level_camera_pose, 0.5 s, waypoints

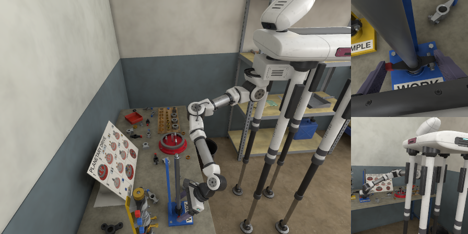R -9 794 476, -71 71 -6, -8 0 100, 87. Base. Camera 845, -2 54 84, 100 3 0
R498699369429571494492500600087 B500500500

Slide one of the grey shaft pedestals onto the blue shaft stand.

R498698369430571495493500600101
